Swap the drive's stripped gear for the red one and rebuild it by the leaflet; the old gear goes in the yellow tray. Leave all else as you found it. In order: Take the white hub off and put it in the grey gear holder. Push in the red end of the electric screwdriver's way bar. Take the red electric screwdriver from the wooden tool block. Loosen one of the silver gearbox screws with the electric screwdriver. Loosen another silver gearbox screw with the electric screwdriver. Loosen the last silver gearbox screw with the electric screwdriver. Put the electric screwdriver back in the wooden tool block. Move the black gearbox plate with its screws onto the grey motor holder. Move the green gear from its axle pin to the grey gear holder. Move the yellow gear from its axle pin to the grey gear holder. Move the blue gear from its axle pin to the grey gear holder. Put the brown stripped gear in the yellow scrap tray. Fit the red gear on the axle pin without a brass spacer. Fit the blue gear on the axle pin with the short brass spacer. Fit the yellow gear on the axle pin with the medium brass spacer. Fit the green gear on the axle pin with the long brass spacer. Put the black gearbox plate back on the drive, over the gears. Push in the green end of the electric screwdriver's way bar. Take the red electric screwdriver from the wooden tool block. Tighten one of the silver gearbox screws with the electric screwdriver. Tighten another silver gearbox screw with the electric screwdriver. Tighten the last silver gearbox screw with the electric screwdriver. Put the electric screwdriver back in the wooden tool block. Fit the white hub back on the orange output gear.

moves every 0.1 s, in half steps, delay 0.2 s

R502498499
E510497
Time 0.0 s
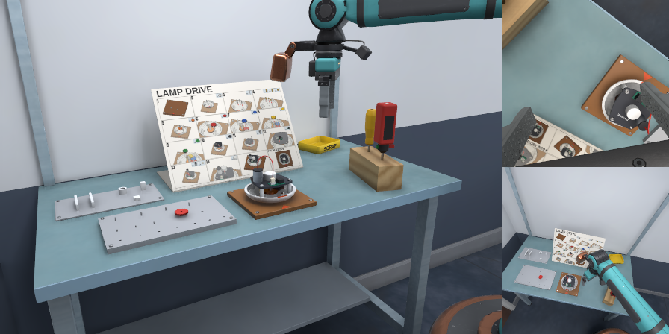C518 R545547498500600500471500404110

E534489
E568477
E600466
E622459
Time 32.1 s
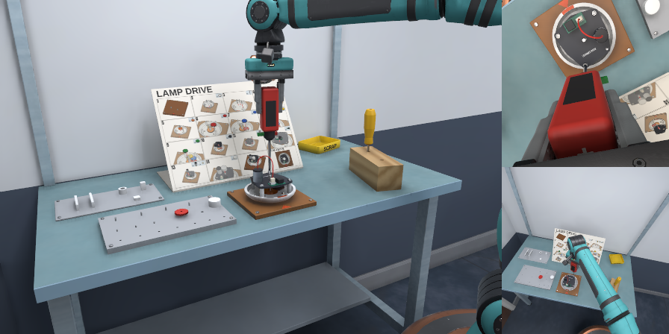C518 R509547500500600500401500484042

R502500500
R502488498
R507478495
R515468484
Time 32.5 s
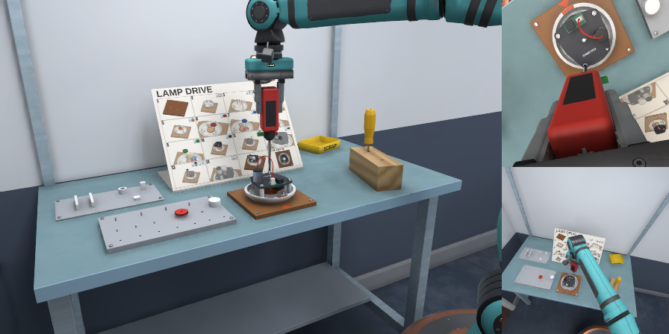C518 R509547501500600500401500484042

R532466463
R549470439
R556480428
R556490430
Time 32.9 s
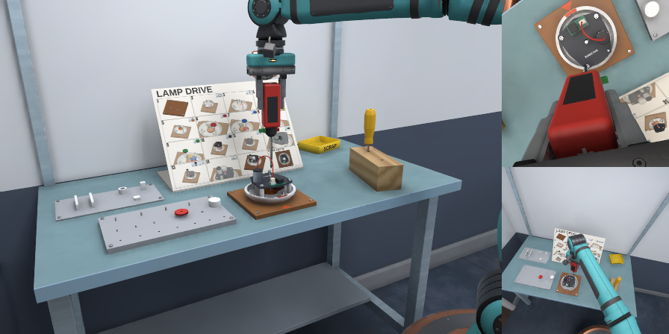C518 R512543497500600500401500484042

R541506448
R525516470
R512514486
R505506495
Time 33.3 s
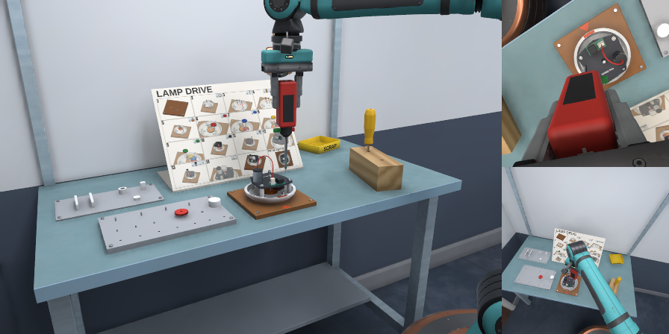C518 R521543486500600500401500484042

hold
hold
R502506498
R502518498
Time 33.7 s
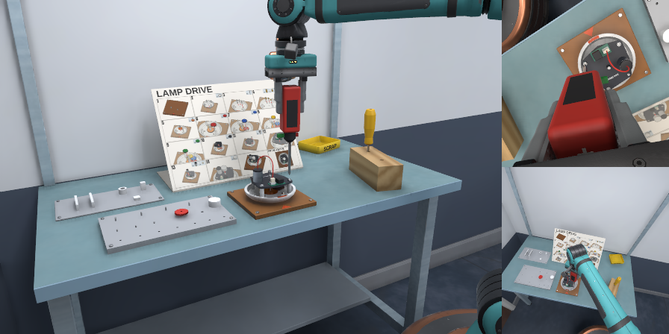C518 R521544486500600500401500484042

R502526498
R500526500
R500516500
hold
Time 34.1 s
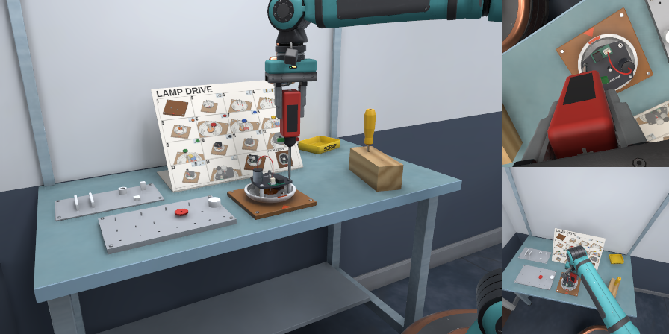C518 R521547486500600500401500484042

hold
hold
hold
hold
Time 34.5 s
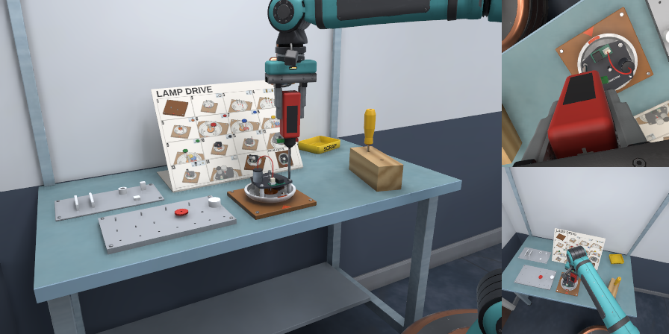C518 R521547486500600500401500484042

hold
hold
R502512498
hold
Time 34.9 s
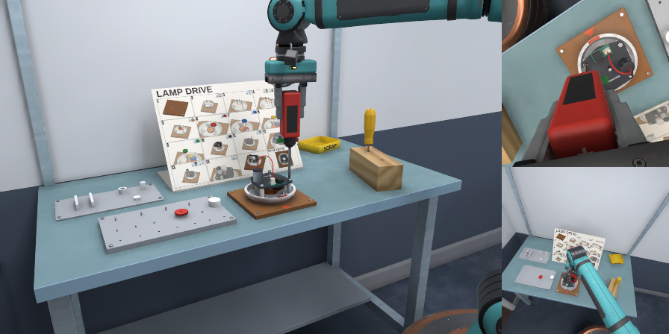C518 R521547486500600500401500484042

hold
R500512500
R500512500
hold
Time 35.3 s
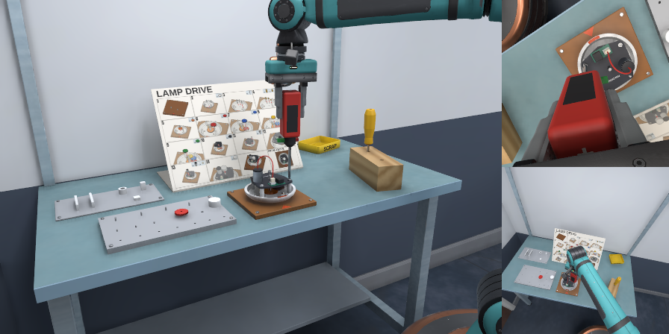C518 R521547486499600501401499484042

hold
hold
hold
hold
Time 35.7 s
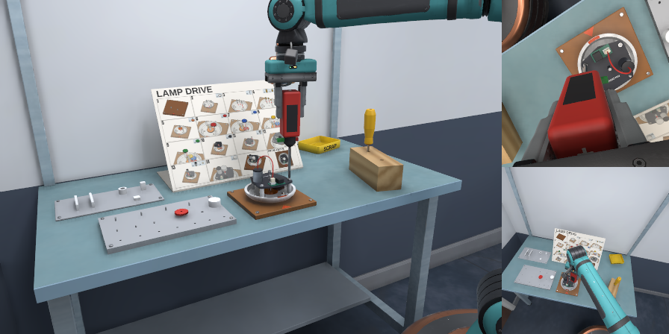C518 R521547486500600500401500484042

hold
hold
R500514498
hold
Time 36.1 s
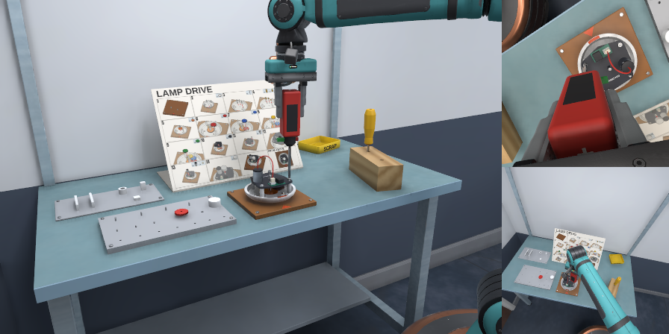C518 R521547486500600500401500484042

R502514498
R502514500
hold
R500514500
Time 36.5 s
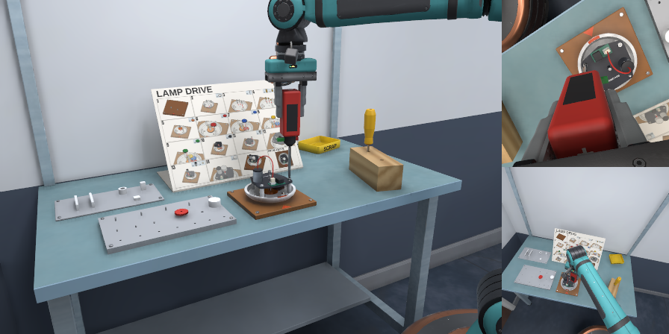C518 R521547486499600501401500484042

hold
hold
hold
R502512498
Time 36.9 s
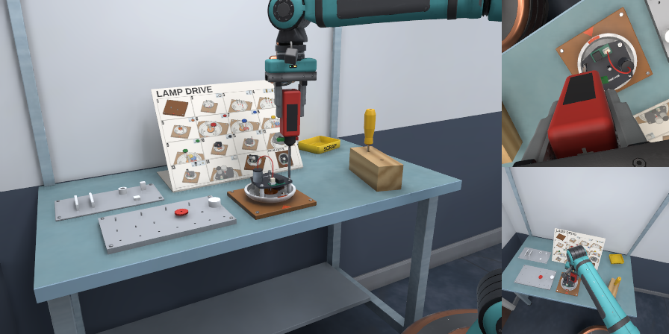C518 R521547486500600500401500484042

hold
hold
hold
hold
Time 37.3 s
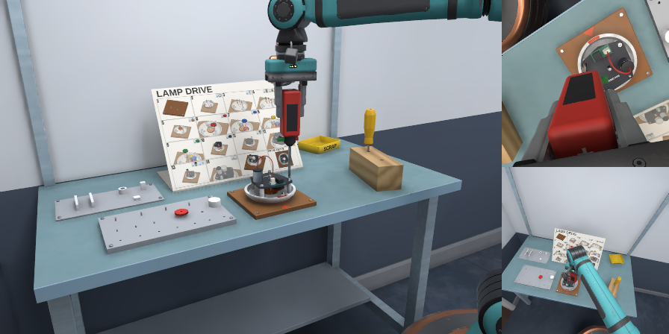C518 R521547486499600501401499484042

hold
hold
hold
hold
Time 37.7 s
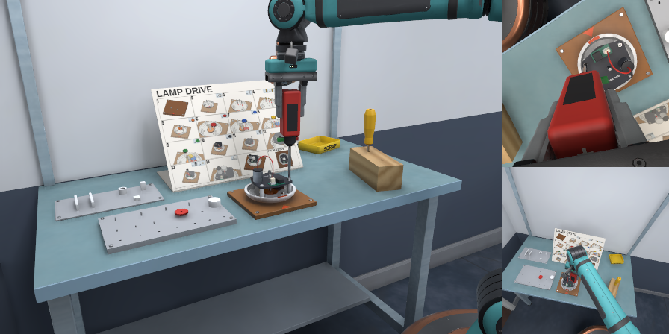C518 R521547486499600501401499484042

R502500500
R500488498
R501476494
R503464484
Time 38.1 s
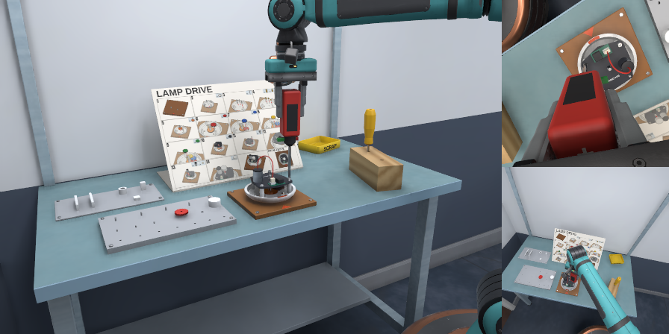C518 R521546486500600500401500484042

R503454460
R497454435
R484460424
R469470430
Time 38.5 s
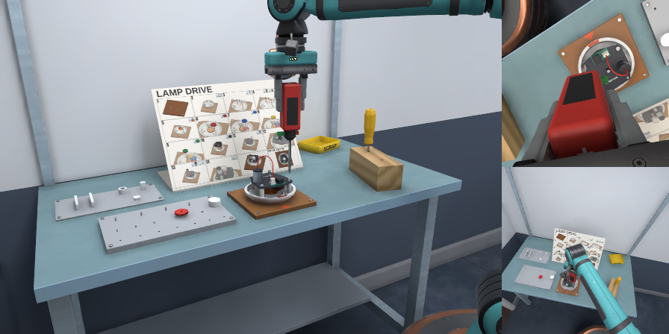C518 R521541481500600500401500484042

R450482459
R433494489
R428510517
R434524530
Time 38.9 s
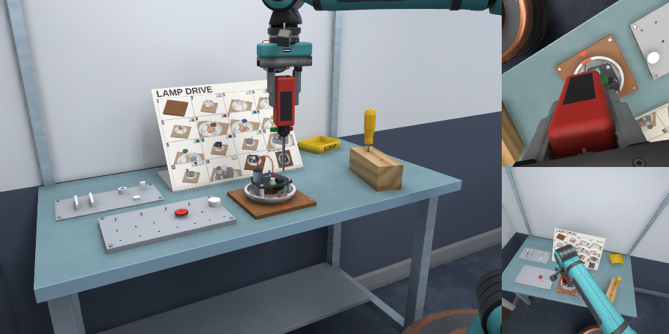C518 R514537472500600501401500484042

R455532529
R474532520
R490522509
hold
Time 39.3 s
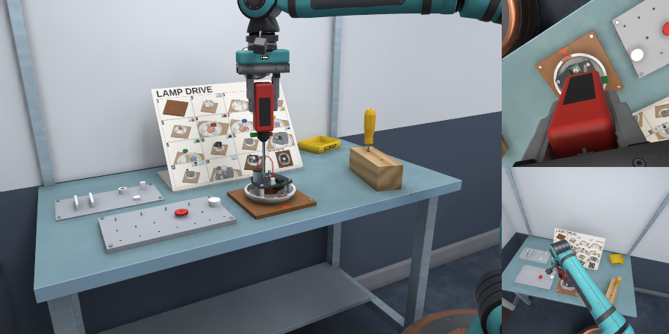C518 R504543477500600500401500484042

hold
hold
R502506500
R502518500
R502526500
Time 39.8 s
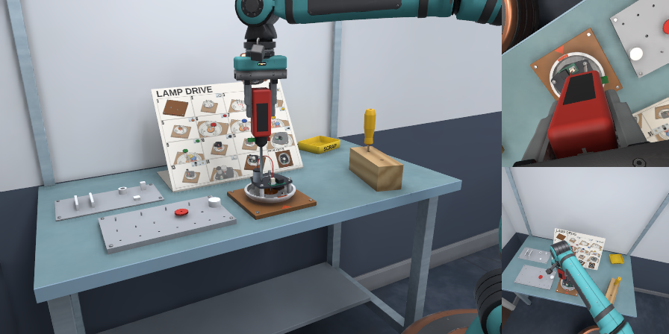C518 R504544477500600500401500484042

R502526498
R502516498
hold
hold
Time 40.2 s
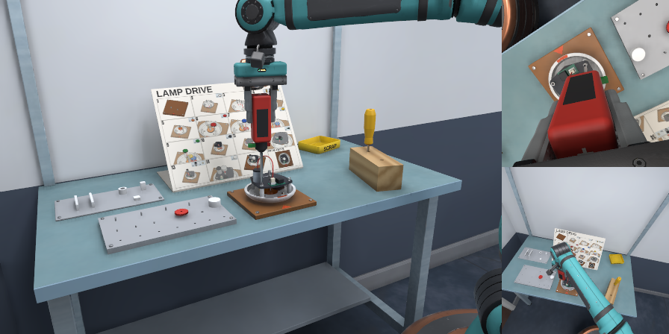C518 R504548477499600501401500484042

hold
hold
R502510500
hold
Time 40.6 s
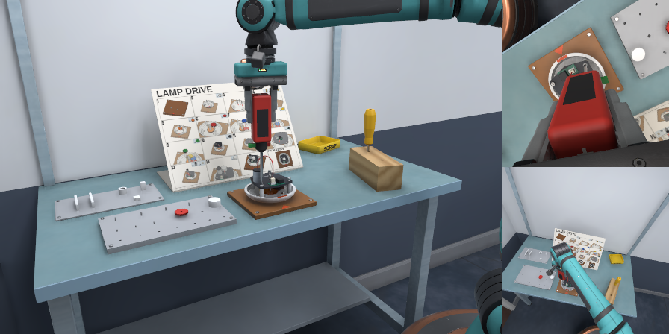C518 R504547477499600500401500484042

hold
hold
hold
hold
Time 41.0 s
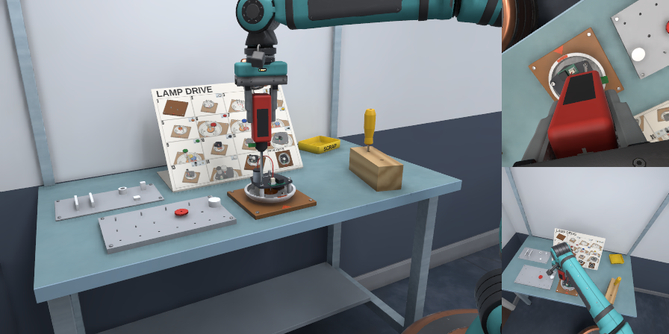C518 R504547477499600500401499484042

hold
hold
R500512498
hold
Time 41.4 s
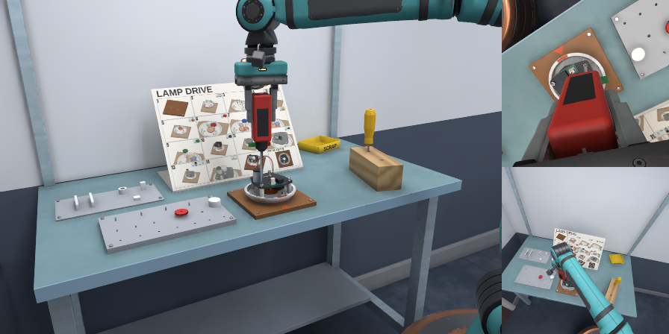C518 R504547477499600500401499484042

hold
hold
R502512500
hold
